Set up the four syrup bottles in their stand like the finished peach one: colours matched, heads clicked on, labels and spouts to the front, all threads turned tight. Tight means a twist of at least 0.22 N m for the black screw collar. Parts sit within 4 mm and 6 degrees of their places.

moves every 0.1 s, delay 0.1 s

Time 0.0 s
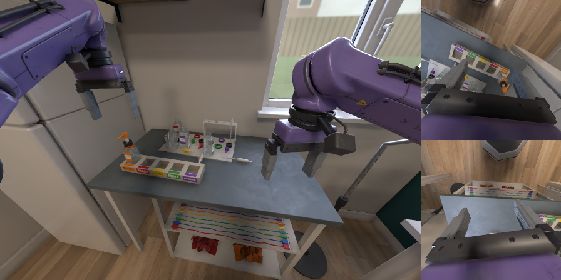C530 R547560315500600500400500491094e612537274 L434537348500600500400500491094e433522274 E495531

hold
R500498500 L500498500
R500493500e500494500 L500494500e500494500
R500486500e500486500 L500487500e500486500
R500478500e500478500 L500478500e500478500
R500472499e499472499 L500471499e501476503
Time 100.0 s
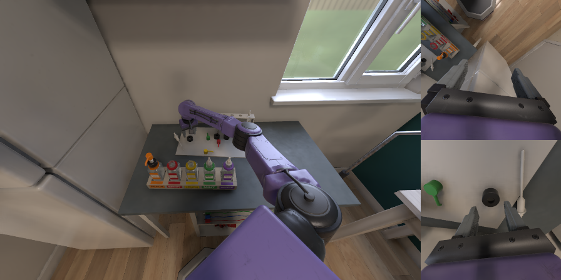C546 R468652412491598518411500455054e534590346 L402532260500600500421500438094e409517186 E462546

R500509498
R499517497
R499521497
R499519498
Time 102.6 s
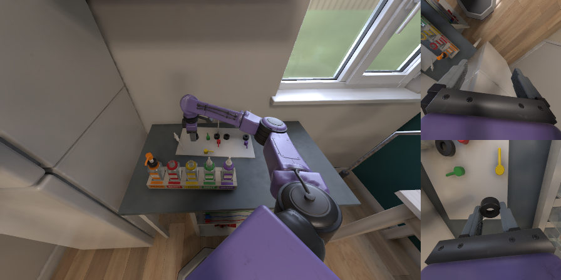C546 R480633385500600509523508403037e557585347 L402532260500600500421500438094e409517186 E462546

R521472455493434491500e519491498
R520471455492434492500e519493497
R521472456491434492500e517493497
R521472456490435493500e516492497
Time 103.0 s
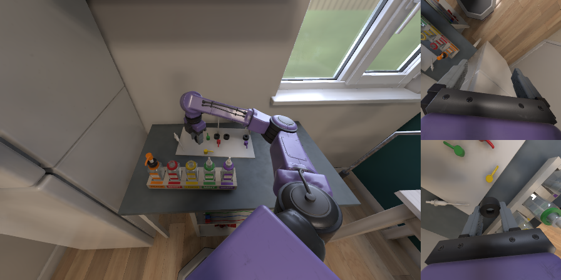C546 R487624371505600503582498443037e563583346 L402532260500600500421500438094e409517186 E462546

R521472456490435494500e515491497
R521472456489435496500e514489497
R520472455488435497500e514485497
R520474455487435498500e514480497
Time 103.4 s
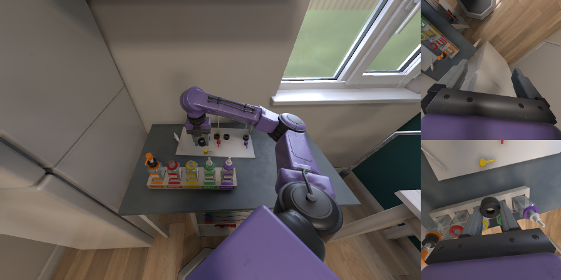C546 R493614357510599498599490513037e568580345 L402532260500600500421500438094e409517186 E462546

R520478456486436498500e514480497
R519486459486440499500e513484496 Le499500499
R517493464487448499500e510491496
R513502474490462500500e510496496
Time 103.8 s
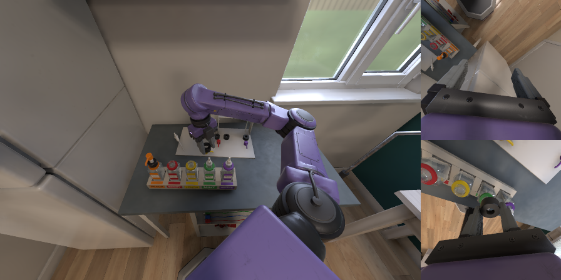C546 R500609343516598492568495573037e573575344 L402533260500600500421500438094e408517186 E462546

R508508483493476500500e506501498
R504510492496488500500e504502498
R501509497e502503500
R500505499
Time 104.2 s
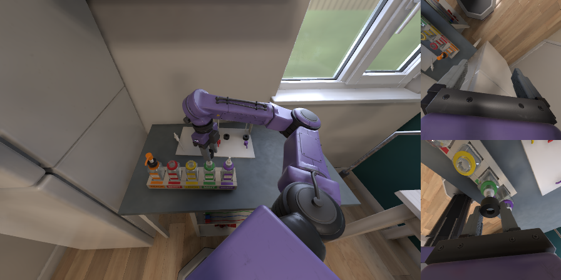C546 R502611339518598490551500586037e574575343 L402532260500600500421500438094e409517186 E462546

R500502499500499500500
hold
R500500500
hold
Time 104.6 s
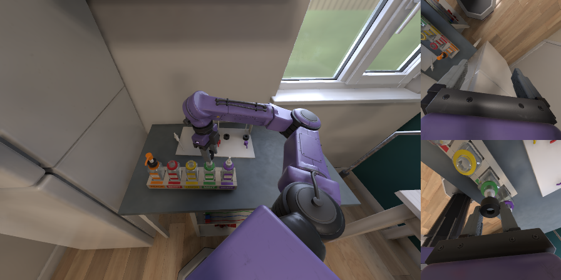C546 R502612339518598490550500587037e574575343 L402532260500600500421500438094e409517186 E462546

hold
R500508500
R500516500
R500521500
R500521501
R500520501
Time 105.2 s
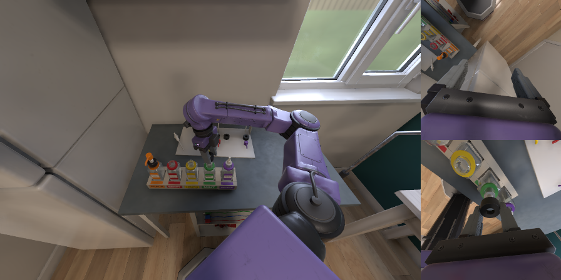C546 R502617339518598490550500587037e575577343 L402532260500600500421500438094e409517186 E462546

R500519500
R500517499
R500515499
R500510500
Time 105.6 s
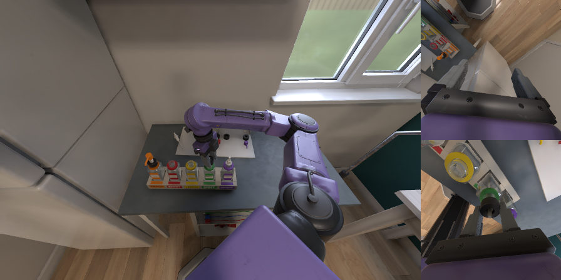C546 R502622339518598490550500587037e575579343 L402532260500600500421500438094e409517186 E462546

hold
hold
hold
R500501500500500500510
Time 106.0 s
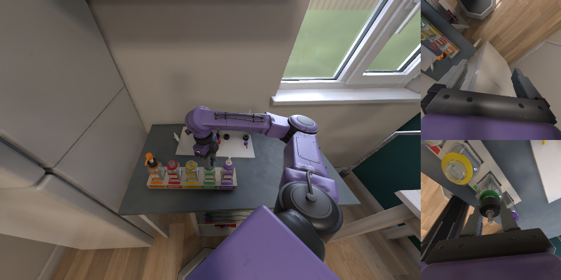C546 R502625339518598490550500587037e575580343 L402532260500600500421500438094e409517186 E462546

R500501500500500500509
hold
hold
R500500500501499501500
R498500501503493506500
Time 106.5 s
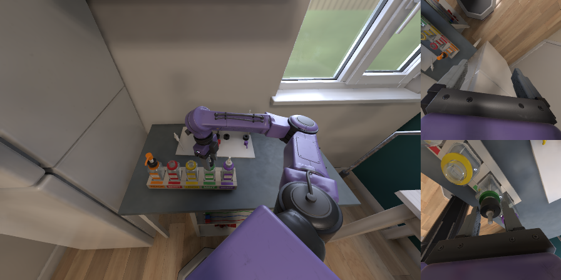C546 R502625339518598490550500587046e576581343 L402532260500600500421500438094e409517186 E462546

R496500502505486511500
R495501503506481515500
R496502503507480515500
R497502502505486511500
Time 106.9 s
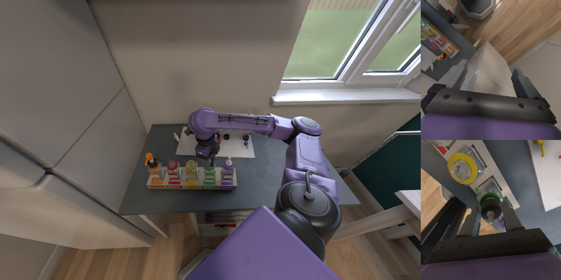C546 R501625340507600496537501593046e581582340 L402532260500600500421500438094e409517186 E462546

R498501501503492506500
R499500501
hold
hold
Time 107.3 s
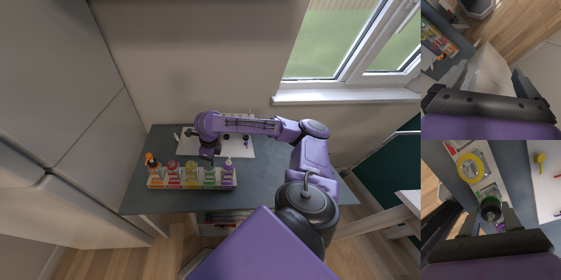C546 R500626340500600500527500596046e583582339 L402532260500600500421500438094e409517186 E462546

hold
R500500500500500500487
hold
R500500500
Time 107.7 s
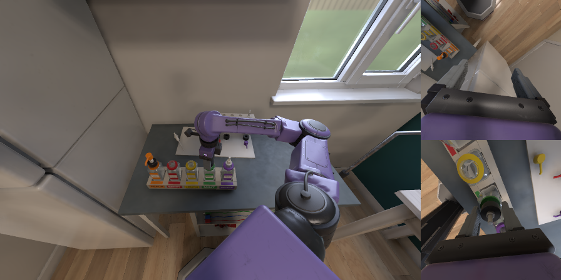C546 R500626340500600500527500596038e583582339 L402532260500600500421500438094e409517186 E462546

hold
R500500500500510500495
R500500500500528500500e500501500
R500500499500548500500
R500500499500563500500
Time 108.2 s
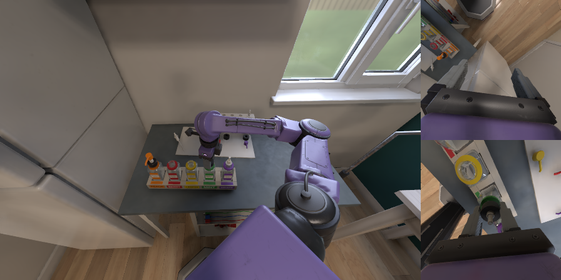C546 R500626340500600500542500591038e583582339 L402532260500600500421500438094e409517186 E462546

R500500499500571500500
R500500500500574500500e502496500
R500500500500575500500
R500500500500576500500
